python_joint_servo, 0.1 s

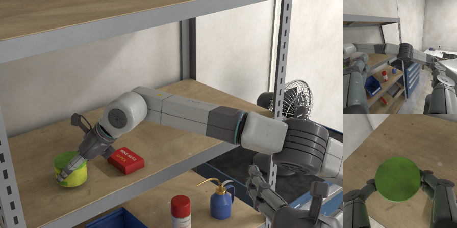R joints 126 -16 132 45 48 53 -94, 834 -250 1449, 66 -17 -73, -25 -97 0, 67, tips 0 -46 146, 12 38 146, -12 39 147. L joints 69 32 -16 105 -58 73 -117, 350 81 1640, -8 -99 -7, -99 9 -15, 126, tips 0 75 145, 12 -74 147, -12 -74 147. Torso joints 416. Camera 480 660 2048, 10 -89 -44, -99 -10 -3
right.servo_j([2.198, -0.286, 2.307, 0.777, 0.840, 0.920, -1.633])
right.gripper.move(0.067)
right.move_thumb(0.000, -0.046, 0.146)
right.move_index(0.012, 0.038, 0.146)
right.move_middle(-0.012, 0.039, 0.147)
left.servo_j([1.207, 0.564, -0.287, 1.832, -1.004, 1.282, -2.038])
left.gripper.move(0.126)
left.move_thumb(0.000, 0.075, 0.145)
left.move_index(0.012, -0.074, 0.147)
left.move_middle(-0.012, -0.074, 0.147)
torso.move(0.416)

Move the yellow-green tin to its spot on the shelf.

right.servo_j([2.208, -0.310, 2.324, 0.825, 0.844, 0.891, -1.640])
right.gripper.move(0.053)
right.move_thumb(0.000, -0.020, 0.142)
right.move_index(0.012, 0.017, 0.142)
right.move_middle(-0.012, 0.019, 0.143)
left.servo_j([1.208, 0.564, -0.287, 1.833, -1.004, 1.281, -2.038])
